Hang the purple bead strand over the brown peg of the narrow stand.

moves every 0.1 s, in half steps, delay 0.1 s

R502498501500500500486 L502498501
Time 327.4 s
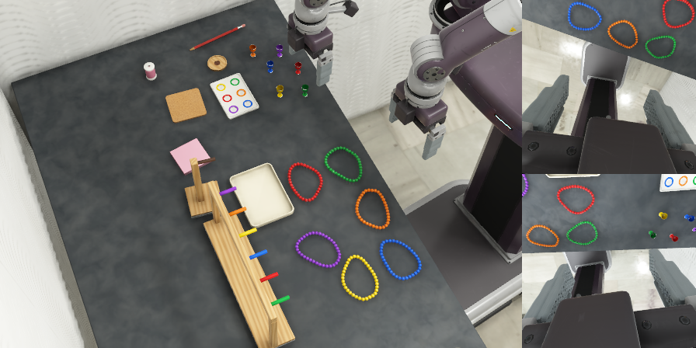C558 R516818515501600500446500584094e566715533 L563809464500600501447500585094e619709464

R503508490500496500500 L504498493
R501522475500492500487 L508498481
R500540454500486500500 L511500466
R496556434499478502486 L512500454
R494566425499474502500 L514498450
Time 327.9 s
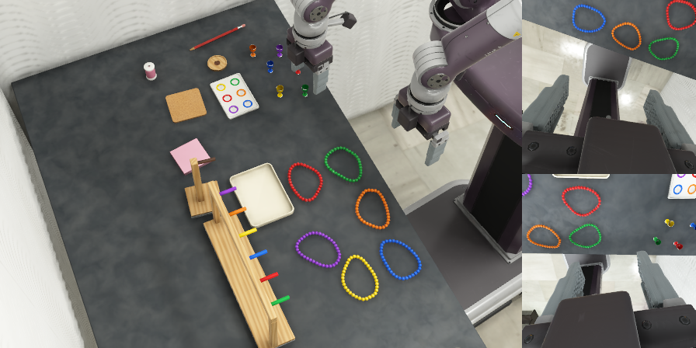C558 R515826507501600501438500579053e560720527 L565809458500600501447499585094e620708462

R495568421499474502486 L512498454
R495570421497474501500 L511498466
R495570423497474501486 L509498478
R495570423497474501500 L505498489
R495568423497472501500 L503500497
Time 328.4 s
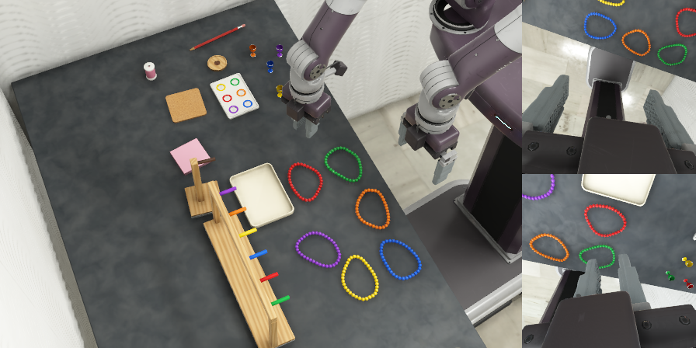C558 R513845487501600501422500562025e551734512 L566809449500600501447499585094e621708459

R495568423497472501500
R495570421497474501500
R493570420497474501500 L502498501
R493570420497474503500
R495570423497474503500
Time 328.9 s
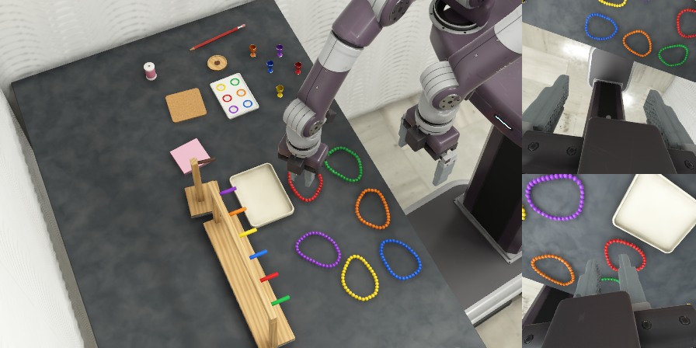C558 R511863466501600501409500542025e546754497 L566809449500600501447500585094e621708459

R495568423497474501500
R493564427497474501500
R496558434497476501500
R496544451497482503500
R497528468497490503500
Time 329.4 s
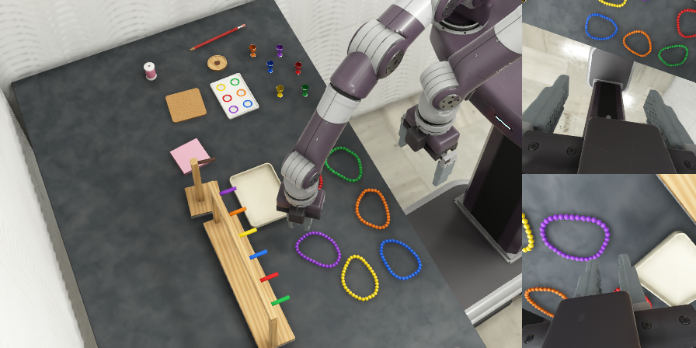C558 R510880449501600501402500522025e546776488 L566809449500600501447500585094e621708459

R499514483497494501500
R500504494
hold
hold
hold
hold
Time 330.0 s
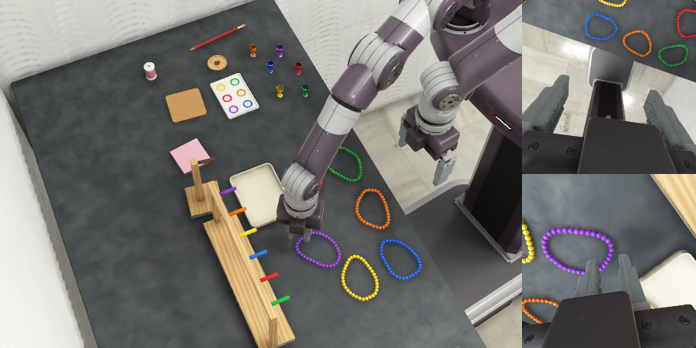C558 R510882447500600500402500519025e546779487 L566809449500600501447500585094e621708459

hold
R502496501 L503498503
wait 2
R501498503
L502498501
R501502503
R501516503
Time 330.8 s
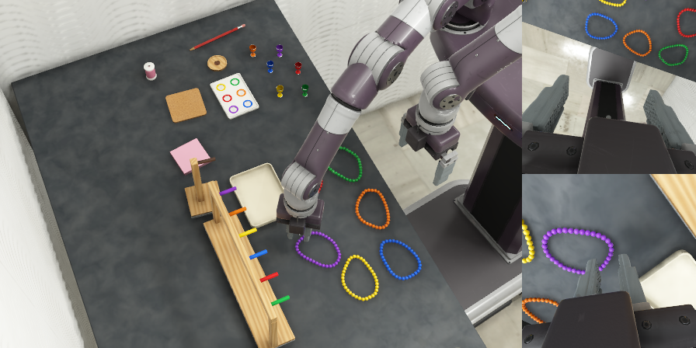C558 R510882447500600500402500519025e546779487 L567809449500600501447500585094e621708459

R501534503
R499546502
R499548502
R500536500
R502524501
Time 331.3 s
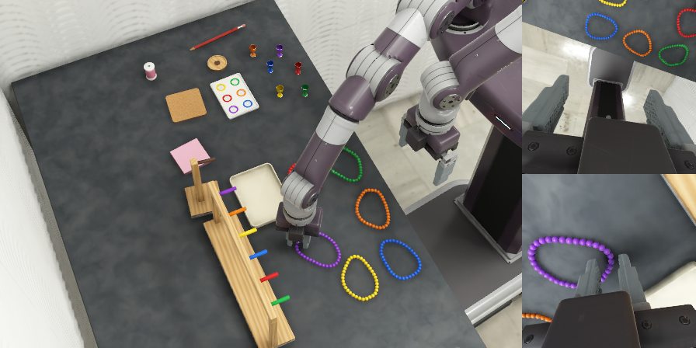C558 R510892447500600500402500519025e546790487 L567809449500600501447500585094e621708459

R502512501
R501508503
hold
R502500501
R502498501500502500475
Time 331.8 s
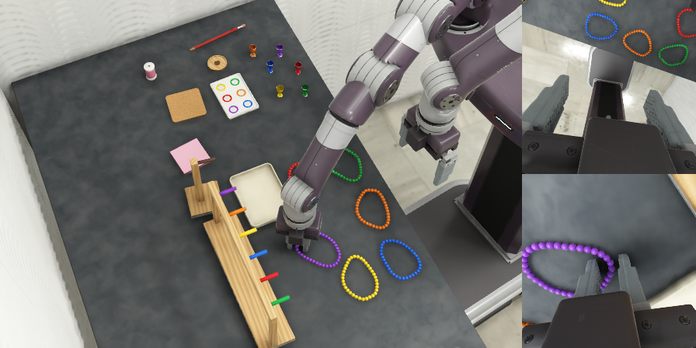C558 R510894447500600500402500519025e546793487 L567809449500600501447500585094e621708459

hold
hold
hold
hold
hold
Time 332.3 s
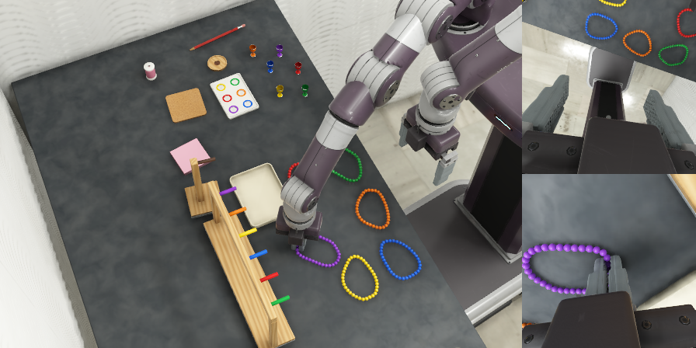C558 R510894447500600500402500520006e546793487 L567809449500600501447500585094e621708459

hold
R506482502
R513460500
R520432498
R526410498500498500500
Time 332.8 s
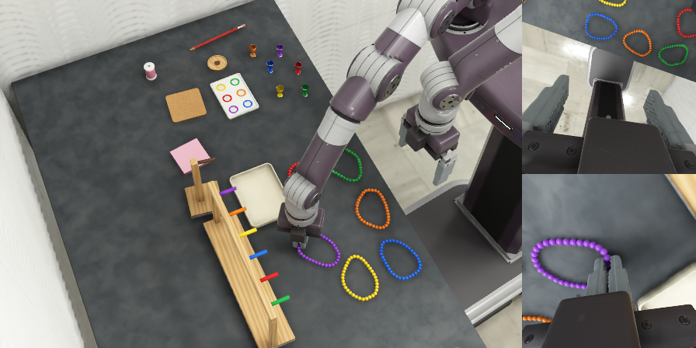C558 R512887447500600500402500520006e547784486 L567809449500600501447500585094e621708459

R528394498501492504500
R524386503502486507500
R510386516501482509500
R491390529501480511500
R462408547501480511500
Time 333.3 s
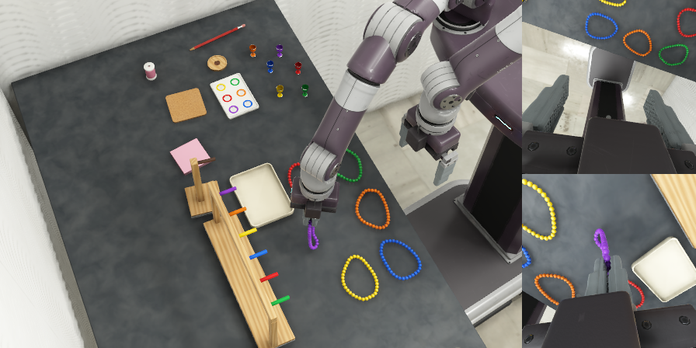C558 R515860449492600498401493508006e552755490 L567809449500600501447499585094e621708459

R439428563503480511500
R421450572503480511500
R414466576503482511500
R409478576500482513500
R410482575500480513500
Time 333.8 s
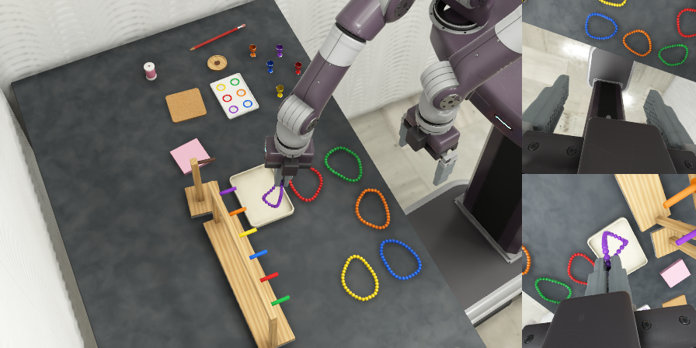C558 R495848466484599496402483490006e546746502 L567809449500600501447499585094e621708459

R415488572500482513500
R421492565501484511500
R435494555501486511500
R449494543501490509500
R466496529500494506500
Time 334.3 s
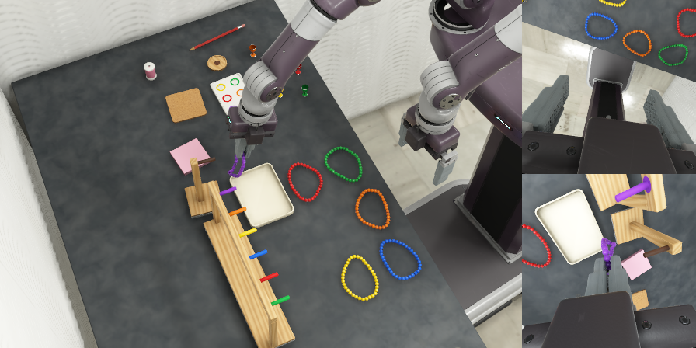C558 R476846481476597494406476477006e539747511 L566809449500600501447500585094e621708459

R480498519501496504500
hold
R499498504
hold
hold
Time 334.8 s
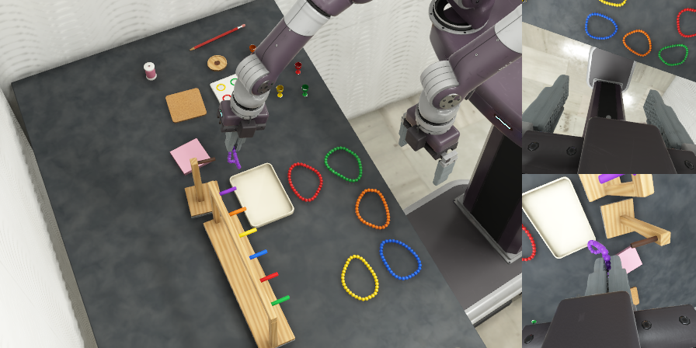C558 R473846483475597493407474475006e537748513 L567809449500600501447500585094e621708459

hold
R493498496
R481498492
R470498489
R460498486 L502498501
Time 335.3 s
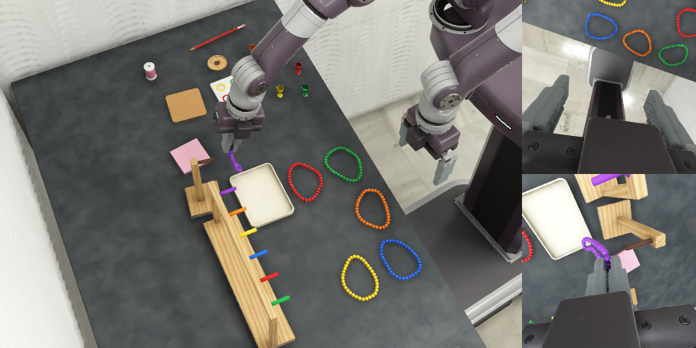C558 R470846482475597494407474475006e535751512 L567809449500600501447500585094e621708459

R454500486
R454502486
R464508489499498502500
R473512494
R484512497
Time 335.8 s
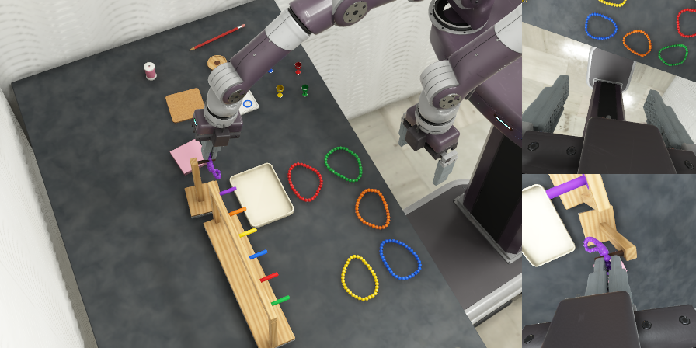C558 R459848479475597493407475474006e530763511 L566808449500600501447500585094e621708459

R494508498
R501502498
hold
hold
hold
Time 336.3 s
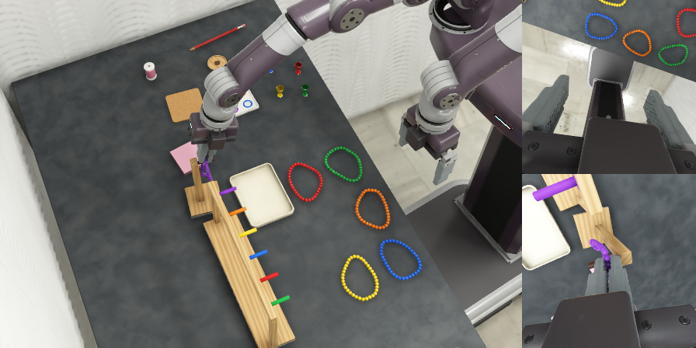C558 R458849478475597493407474474006e529765510 L567808449500600501447500585094e621708459

hold
hold
R504498501
hold
hold
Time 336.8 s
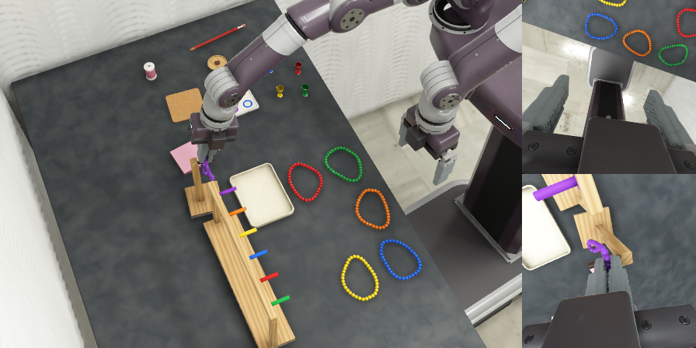C558 R458850478475597493407474474006e529764510 L567808449500600501447500585094e621708459

hold
R503498499500500500510
R503498499500500500509
hold
hold
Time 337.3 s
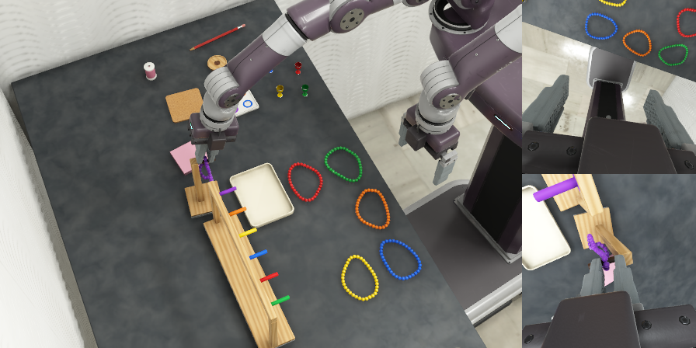C558 R458850478475597493407474474015e529765510 L567808449500600501447500585094e621708459

R504496501500500500507
R508486502
R513472504500500500527
R527450506
R541436511500500500530
